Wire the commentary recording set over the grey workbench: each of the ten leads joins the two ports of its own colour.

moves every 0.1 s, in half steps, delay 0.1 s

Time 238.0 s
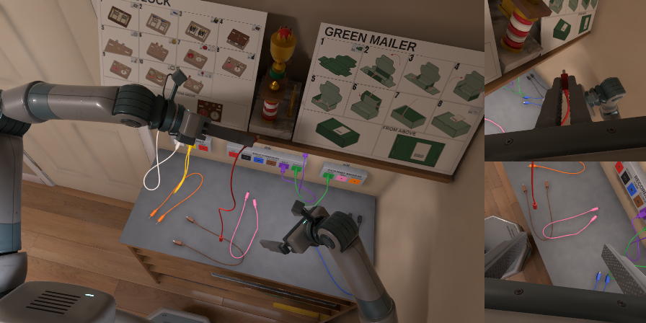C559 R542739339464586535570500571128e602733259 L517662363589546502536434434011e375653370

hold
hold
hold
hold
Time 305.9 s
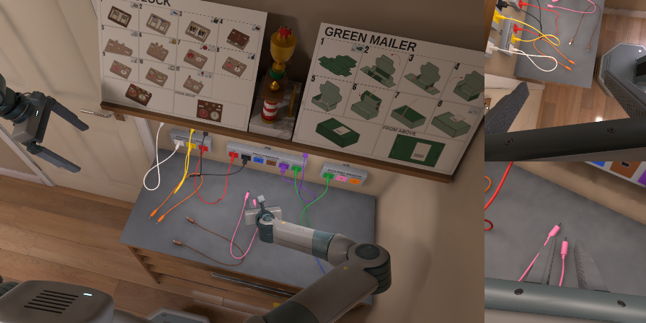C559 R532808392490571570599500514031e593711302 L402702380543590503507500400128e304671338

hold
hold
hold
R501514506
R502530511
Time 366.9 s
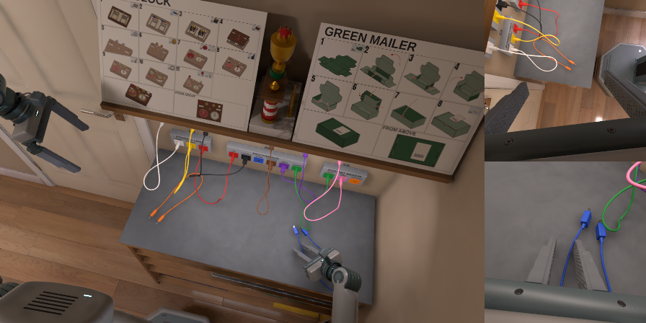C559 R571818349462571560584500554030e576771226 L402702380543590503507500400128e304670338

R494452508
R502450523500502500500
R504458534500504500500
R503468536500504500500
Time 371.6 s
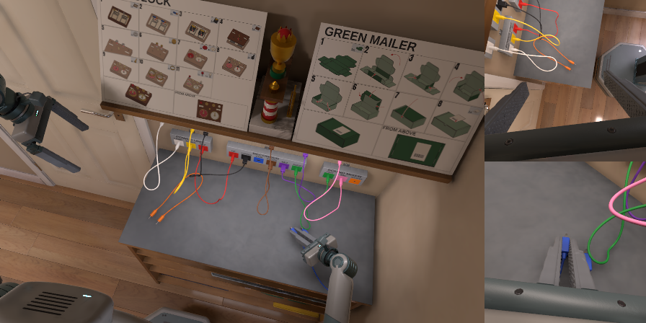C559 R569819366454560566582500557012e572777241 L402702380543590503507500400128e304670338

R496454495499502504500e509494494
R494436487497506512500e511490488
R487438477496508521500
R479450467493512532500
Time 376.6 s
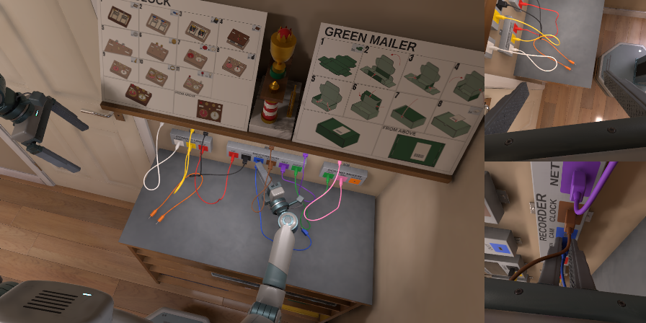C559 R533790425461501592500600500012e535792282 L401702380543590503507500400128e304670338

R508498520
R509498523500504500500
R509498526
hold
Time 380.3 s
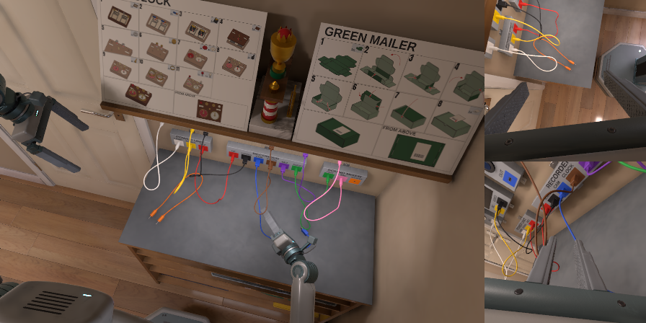C559 R541792369460530587559581499030e556787229 L402702380543590503507500400128e304670338

R534504414497490455500
R540506416498490453500
R547504419498490453500
R554506423498490453500
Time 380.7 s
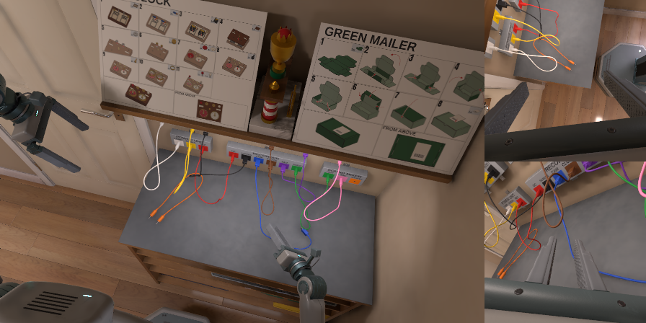C559 R547793356465540584577564501030e563778215 L402702380543590503507500400128e304670338

R560508429497490455500
R569512440497492455500
R576516452497492455500
R582522471498492453500e529458481
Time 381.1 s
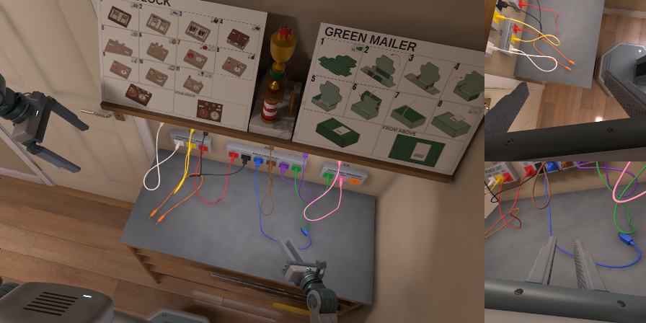C559 R558795345473551582591540505030e570768205 L402702380543590503507500400128e304670338

R582526490498492453500e531470501
R578532516497492455500e528486526
R574536537497492457500
R565538561498494463500
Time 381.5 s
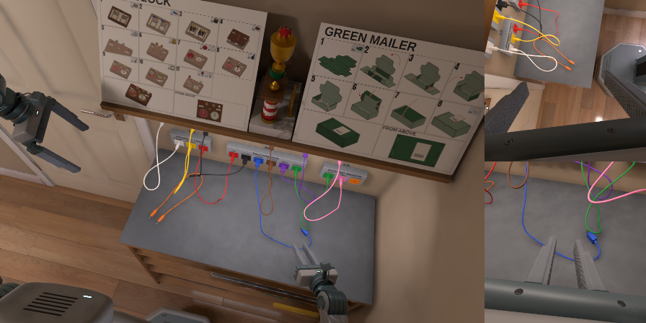C559 R574801348485558580599511511030e576764208 L402702380543590503507500400128e304670338

R555540573498496470500
R538532569498498482500
R525524553
R512512529499500497500
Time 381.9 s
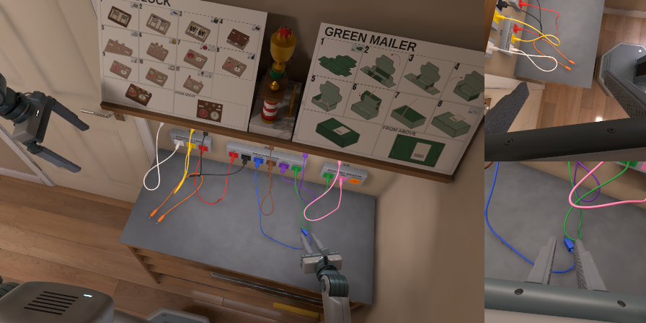C559 R580807358490560579599501512030e579766220 L402702380543590503507500400128e304670338

hold
hold
hold
hold
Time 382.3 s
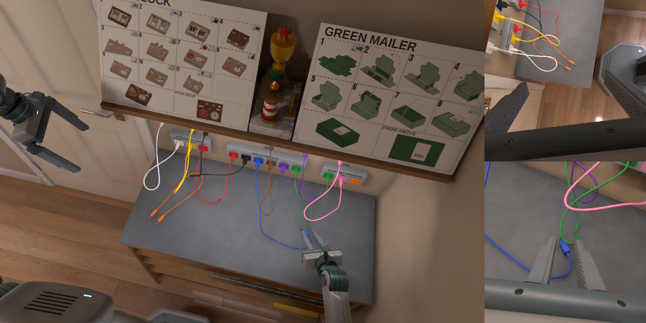C559 R581808360490560579599500512030e579767222 L402702380543590503507500400128e304670338

R498502503500486500500
R498504511500474500500e539462524
R501506513500462500500e549454538
R501508513500460500500e539466546
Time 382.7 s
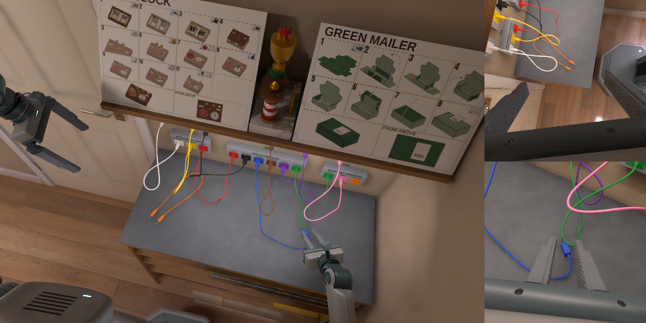C559 R580809361480561577597500524030e584762225 L402702380543590503507500400128e304670338

R501506513500458500500
R501504513501458498500
R499506512502458501500
R498510511502460501500
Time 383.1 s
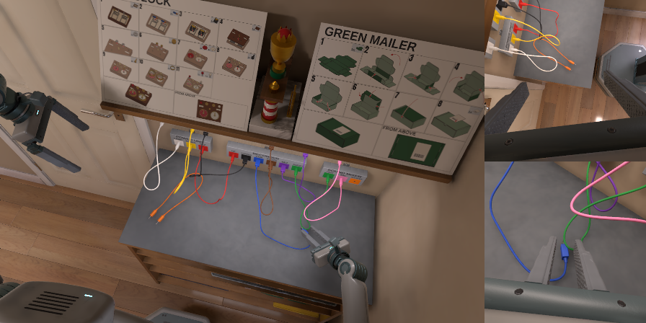C559 R581810364462560570588500548030e588760234 L402702380543590503507500400128e304670338

R497518508502470501500
R497526505501480498500
R498534503
R498534503
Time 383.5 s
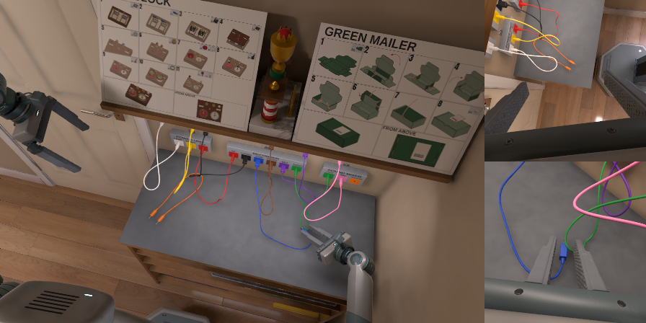C559 R581815365452560564580500561030e586763242 L402702380543590503507500400128e304670338

R496530502
R497522501
R499522502498500499500
hold
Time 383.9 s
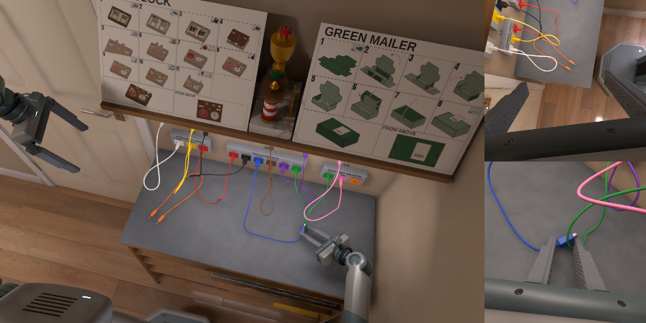C559 R580818366451560564579500561030e585765244 L402702380543590504507500400128e304670338

hold
R501506498499502497470
hold
hold
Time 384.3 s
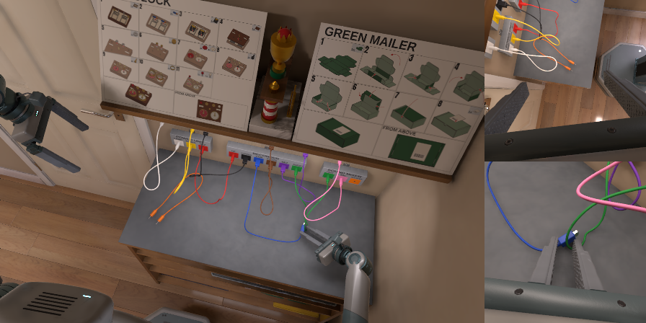C559 R580819366451560564579500561003e585765244 L402702380543590503507500400128e304670338

R498506499500500500500
hold
hold
hold
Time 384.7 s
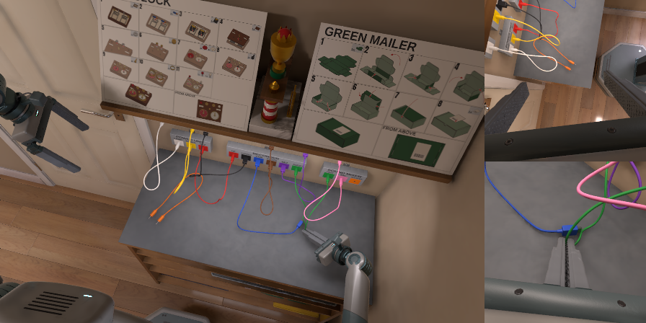C559 R580819366451560564579500561002e584765244 L402702380543590503507500400128e304670338

hold
R498502499498502499527
hold
hold
R498500496500500500500
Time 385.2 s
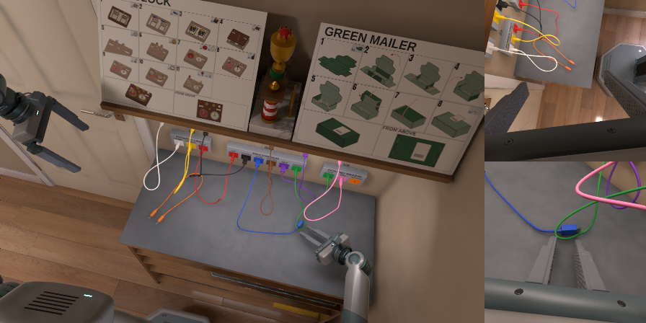C559 R581819366452560564580500560029e585765244 L402702380543590503507500400128e304670338

R498492496
R499476494
R504458491
R511446483
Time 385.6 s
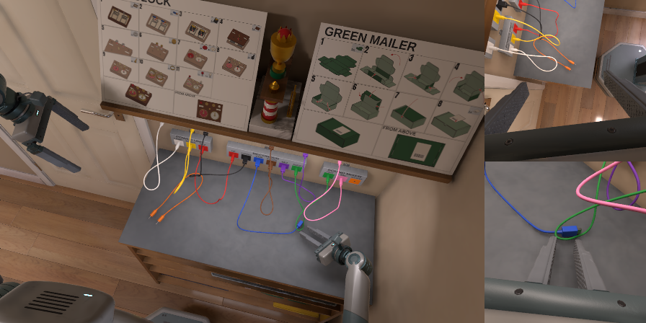C559 R581816365452560564580500560029e586763243 L402702380543590503507500400128e304670338

R513448480
R512456482
R508472488
R504484493
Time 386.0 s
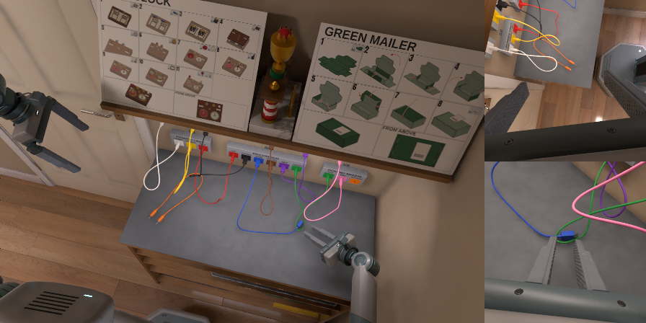C559 R583809362452560564580500560029e589759239 L402702380543590503507500400128e304670338

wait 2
R498498499
hold
R492490483500500500489
R481474453
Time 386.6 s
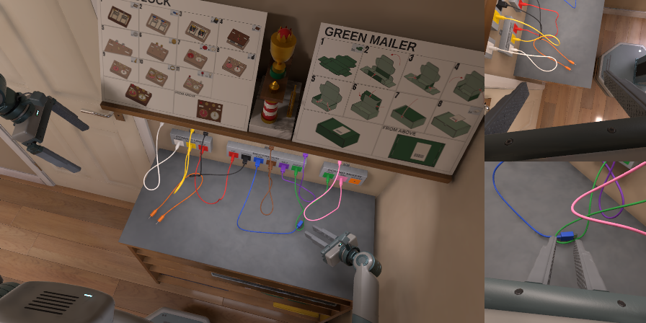C559 R583808362452560564580500560028e589759238 L402702380543590503507500400128e304670338

R467462430500506500500e515458416
R457458423497514501500
R456466437496522499500
R462474456494530501500
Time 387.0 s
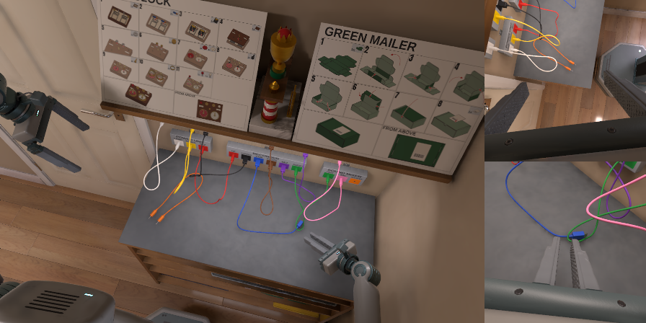C559 R578802351455561566583500556018e592750222 L402701380543590503507500400128e304670338

R467482473494538501500
R471486483493542503500
R467490488493542503500
R468490493493542503500
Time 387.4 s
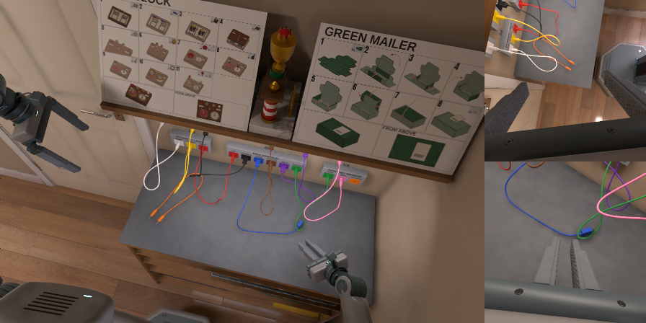C559 R572800347471564571593502536018e592744214 L402702380543590503507500400128e304670338

R469494499494544501500
R472498505493546500500
R475502512493546500500
R477504516493546500500
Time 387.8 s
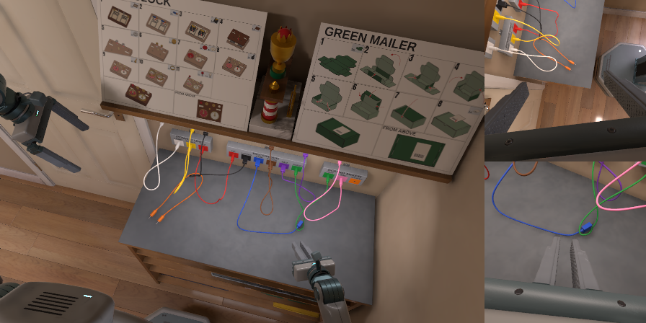C559 R567799347490567574599504510018e581760213 L402702380543590503507500400128e304670338

R481508521493544500500
R484508523493544500500
R489510527493544500500
R491512528493544500500
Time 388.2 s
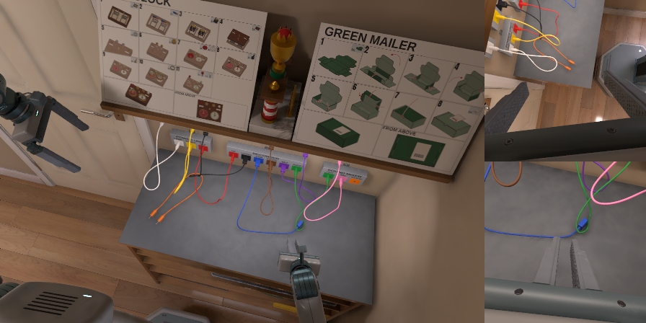C559 R564801351509570571599504483018e568778223 L402702380543590503507500400128e304670338

R497514529492546502500
R500514529492544502500
R504514529492544502500
R505516528493544500500
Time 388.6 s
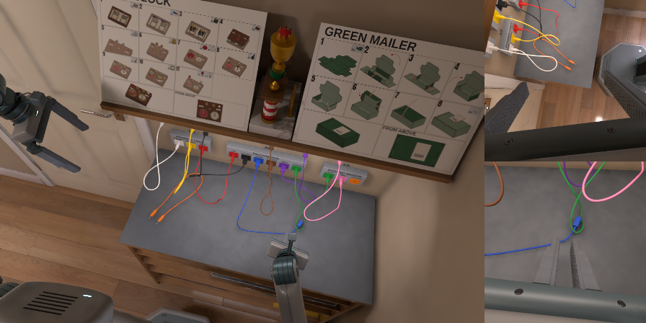C559 R563803356527573563590503457018e555789239 L402702380543590503507500400128e304670338

R507514529493544500500
R507514526493542500500
R507510522493534500500
R507508514496526499500
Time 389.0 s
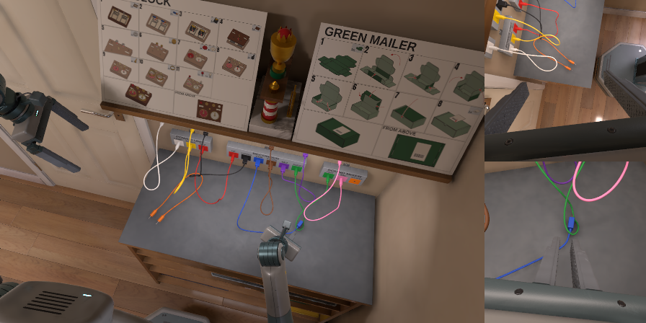C559 R564806361541576550576501435018e545795254 L401702380543590503507500400128e304670338

R504504508497516501500
hold
hold
hold
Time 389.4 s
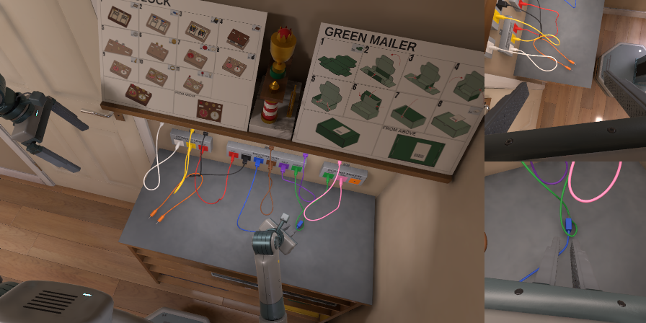C559 R565807363546577545570500428018e542795258 L401702380543590503507500400128e304670338

hold
hold
R503500499
R504500498
R504500498
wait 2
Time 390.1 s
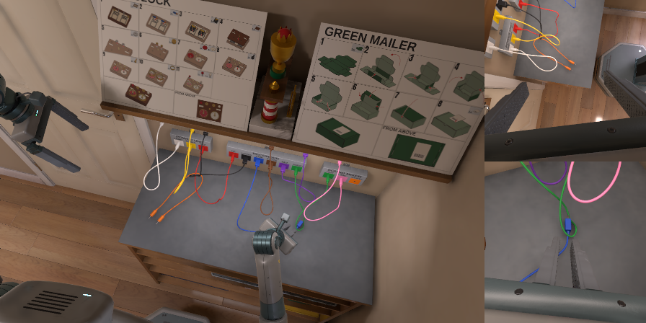C559 R565807363546577545570500428018e542795258 L401702380543590503507500400128e304670338

R513512506501512498500
R524526514501522498500
R528540516501522498500
R521544512500516500500
R514542504
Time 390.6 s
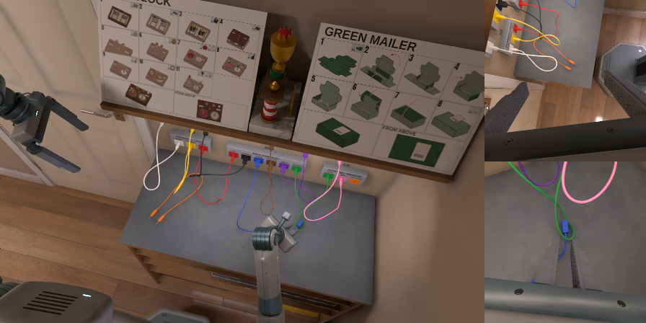C559 R569812365551576540562500422018e538796261 L401702380543590503507500400128e304670338

R507538500500504500500
R504530501
R503522499
R501512498
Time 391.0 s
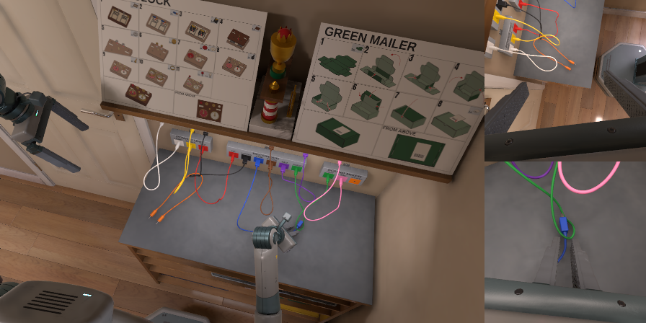C559 R570818366552576538560500420018e537797261 L401702380543590503507500400128e304670338

hold
hold
hold
R501500498500500500481
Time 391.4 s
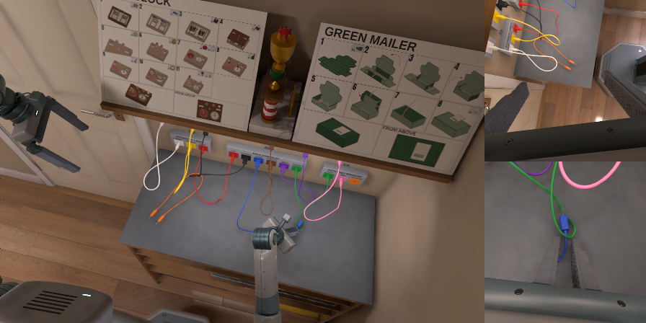C559 R570819366552576539560500420019e537797260 L401702380543590503507500400128e304670338

hold
hold
hold
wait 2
R493500486500492500500
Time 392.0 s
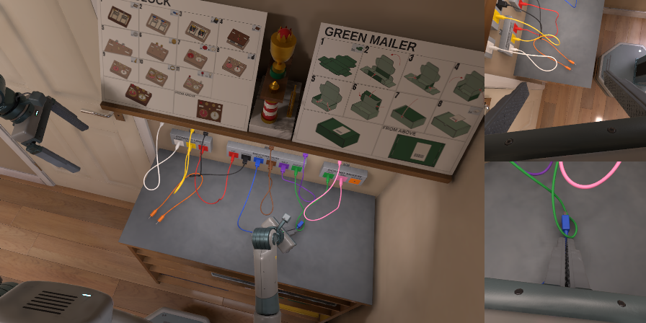C559 R570819366552576539560500420002e537797260 L401702380543590503507500400128e304670338

R486498471500482500500
R477496458500474500500e531494436
R474496453499472502500e535490430
R476496457499468502500
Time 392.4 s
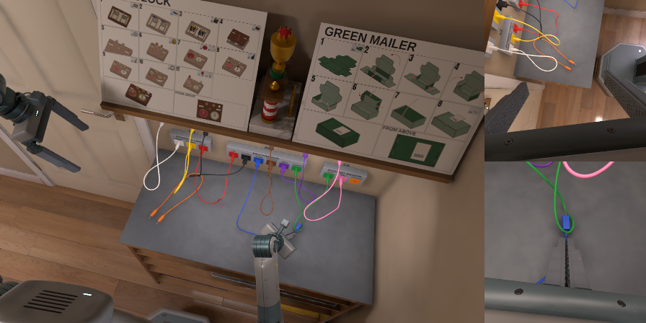C559 R567819360547576545569500428002e541796250 L402702380543590503507500400128e304670338

R478496464500464500500
R480498469500460500500
R480498472502456501500
R482498473502454501500
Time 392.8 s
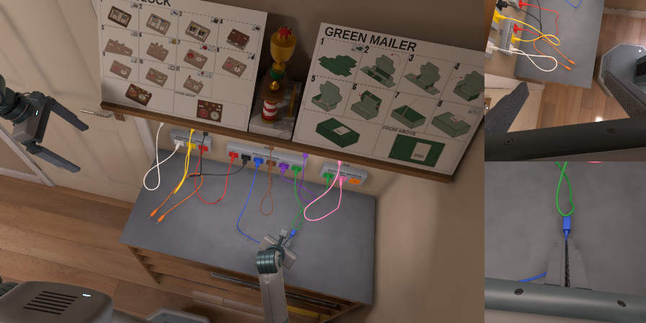C559 R563819355535576554584499446002e549792238 L401702380543590503507500400128e304670338

R482498473502456501500
R484498477500462500500
R486498481499472502500
R492498490499482502500
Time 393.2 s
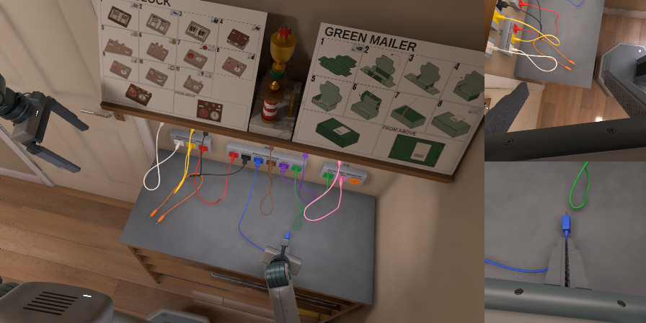C559 R560819351522576561594500467002e559785228 L402702380543590503507500400128e304670338

hold
hold
hold
hold
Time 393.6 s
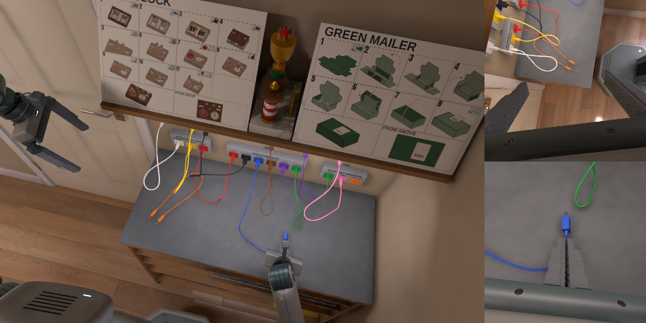C559 R559819351519577561596500471002e561783227 L402702380543590503507500400128e304670338

R501500498501500498526
R501502498
hold
hold
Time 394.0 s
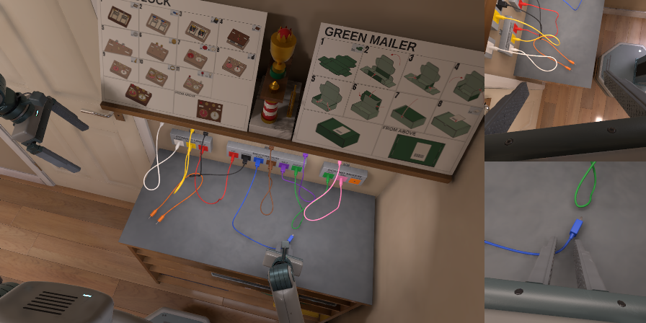C559 R560819351519576562596500471028e561783227 L402702380543590503507500400128e304670338

hold
hold
hold
hold
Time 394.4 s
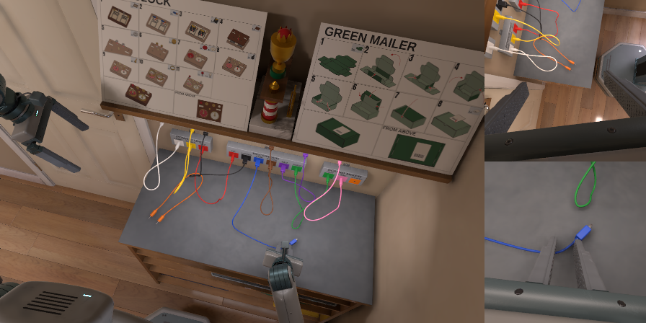C559 R560819351519576562596500471028e561783227 L402702380543590503507500400128e304670338

R499480497500502500500
R501462498500506500500
R504452501504516498500
R505458503505526496500
R507470504507534493500
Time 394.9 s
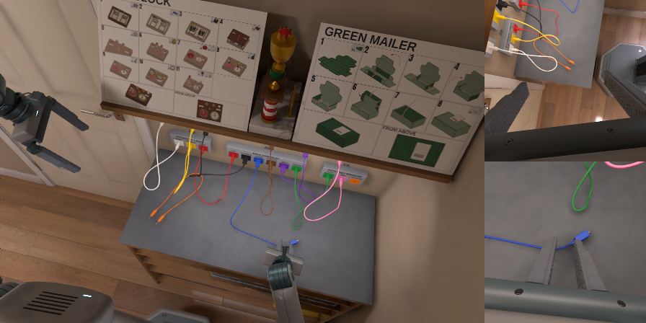C559 R560814351523576561594499465028e559785229 L402702380543590503507500400128e304670338

R508474506507540493500
R509478504510542492500
R511478502510544492500
R509484501510542492500e428538546
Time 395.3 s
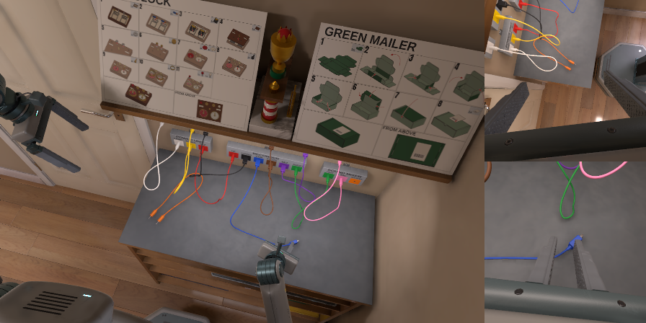C559 R561809352540571557583498444028e546793236 L402702380543590503507500400128e304670338

R509488501508542491500e431532550
R509494501508542491500e431528550
R507496500508544491500e428526550
R507500500510544492500
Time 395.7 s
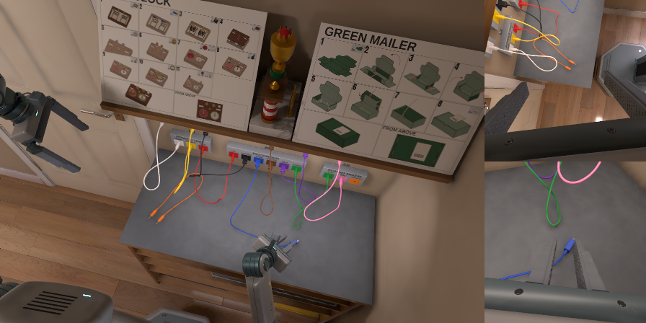C559 R563808352557566548566498425028e534799244 L401702380543590503507500400128e304670338

R507498500510542492500
R506498499507534493500
R504498498506526494500
hold
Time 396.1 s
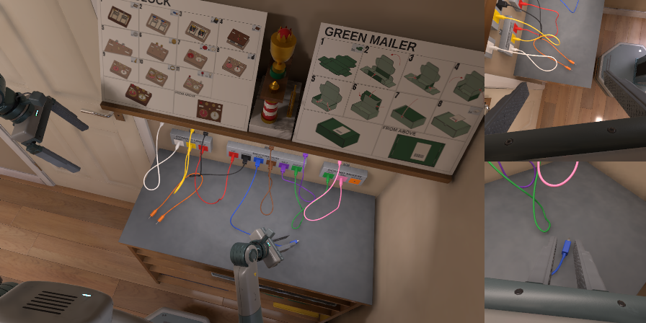C559 R564807353571561536545500411028e524801251 L401702380543590503507500400128e304670338

R502500497501506498500
R502500497500502500500
hold
hold
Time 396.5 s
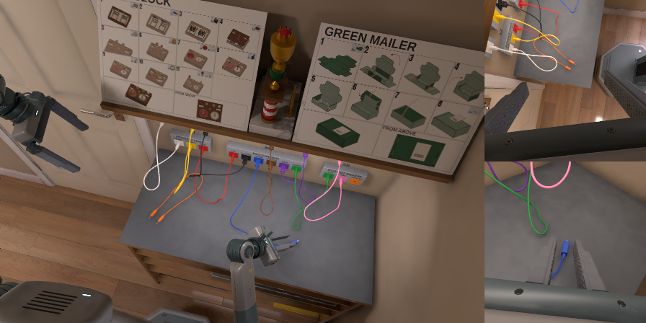C559 R564808352572560534542500409028e523802252 L401702380543590503507500400128e304670338

R512512501500502500500
R521526504500504500500
R527538506500506500500
R527538506500506500500
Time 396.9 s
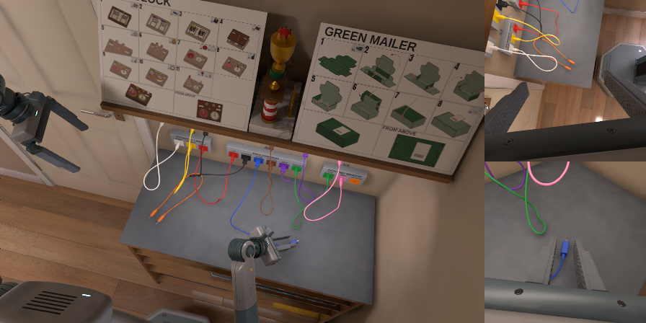C559 R566811353573560532540500409028e523802253 L401702380543590503507500400128e304670338

R519538503
R513534502e505498496
R506528499e506500494
R503520499
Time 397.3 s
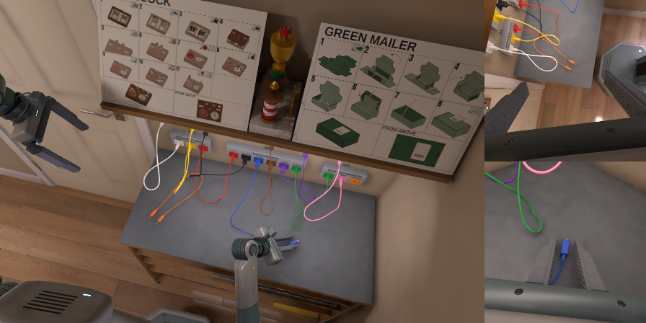C559 R569818354574560531539499408028e523801252 L401702380543590503507500400128e304670338

R501512498
hold
hold
R501500498500500500472
hold
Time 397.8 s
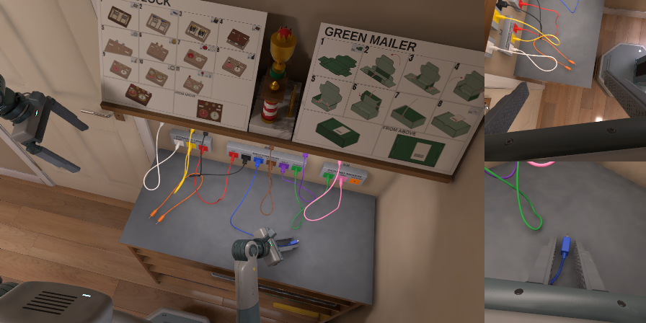C559 R569819354574560531539500408028e523802252 L401702380543590503507500400128e304670338

hold
hold
hold
hold
R501476496
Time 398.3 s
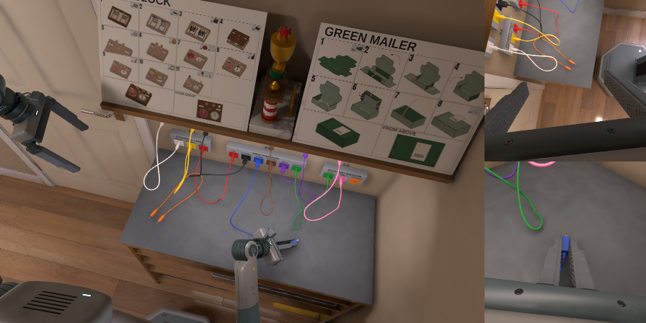C559 R569819354574560531539500408012e523802252 L401702380543590503507500400128e304670338

R494452494497498498500
R478432490494494491500
R458428484487492484500
R438430478481488475500e492500512
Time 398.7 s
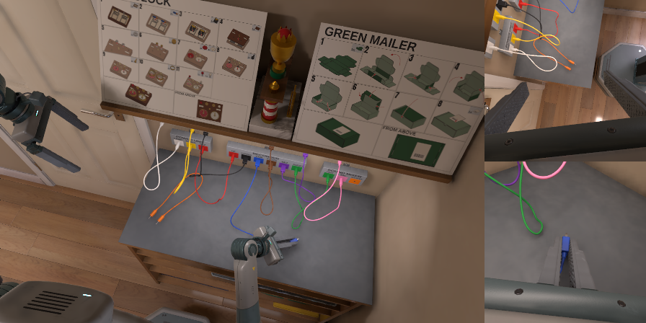C559 R567811353575559531541496409012e523802253 L402702380543590503507500400128e304670338

R424432478476484472500e469504510
R416436482473482468500e425510508
R411436489473482468500e382514507
R410432498472482467500e381510512
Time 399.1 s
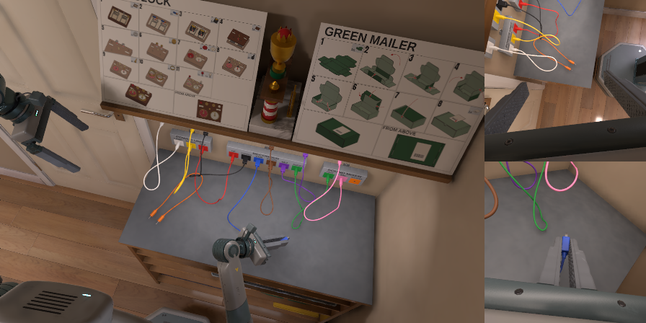C559 R554800350581550531547476415012e512803254 L402702380543590503507500400128e304670338

R412430506472480467500e391502516
R415430515472480467500e409496521
R416430521473480468500e431494528
R418430529475480466500
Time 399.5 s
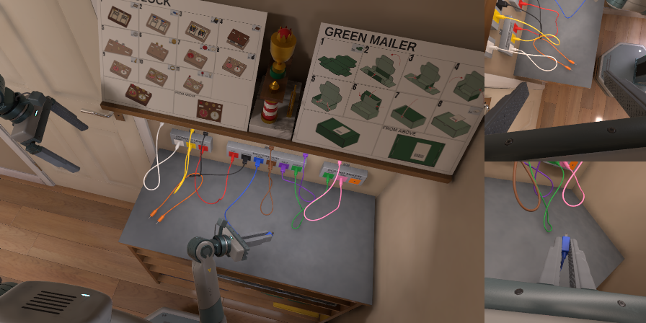C559 R538788352586539533550452427012e495803258 L401702380543590503507500400128e304670338

R419430537475480466500
R424432548472480467500
R427432555472482467500
R433436564472480467500e487484573
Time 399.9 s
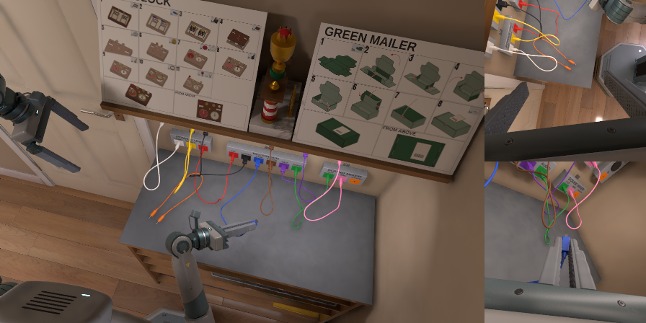C559 R522774360589526539544429445012e489801267 L401702380543590503507500400128e304670338

R438438571473480468500e506482581
R447442583473480468500e519478587
R454448590473480468500e525474592
R464454596472480469500e521472587
